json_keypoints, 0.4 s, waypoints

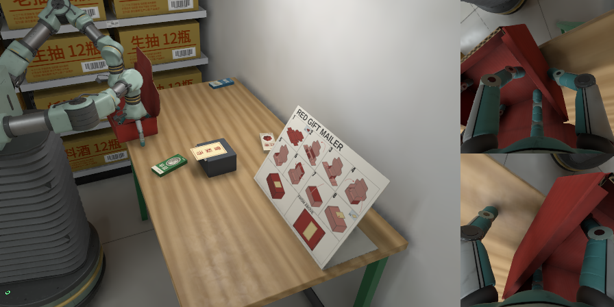R 541 43 16, -2 3 -100, -26 97 3, 128, tips 0 -76 147, 56 35 148, -63 38 147. L 478 248 51, 3 -9 -100, -28 96 -10, 44, tips 0 28 146, 27 -16 148, -28 -15 147. Base. Camera 680 -1291 828, 15 80 -58, 98 -18 0
{"right": {"points": [543.8, 39.7, 136.2, 560.5, -28.9, 14.1, 522.5, 114.3, 18.4], "thumb": [0.0, -76.1, 146.7], "index": [55.8, 35.4, 148.0], "middle": [-63.4, 38.5, 147.1]}, "left": {"points": [474.0, 259.1, 170.3, 468.9, 278.5, 47.8, 486.5, 217.2, 54.1], "thumb": [0.0, 27.6, 146.4], "index": [26.7, -15.7, 147.6], "middle": [-27.6, -15.3, 147.5]}, "base": [0.0, 0.0, 0.000]}

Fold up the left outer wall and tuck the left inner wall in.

{"right": {"points": [536.4, 44.1, 114.9, 558.8, -36.3, -3.5, 517.3, 120.4, -6.8], "thumb": [0.0, -76.2, 146.7], "index": [76.9, 42.6, 143.2], "middle": [-69.4, 37.5, 146.1]}, "left": {"points": [474.7, 259.0, 166.8, 472.3, 266.4, 45.7, 482.4, 231.4, 48.8], "thumb": [0.0, 18.5, 143.3], "index": [13.0, -6.9, 141.6], "middle": [-13.9, -7.4, 141.5]}, "base": [-0.2, 0.1, 0.000]}
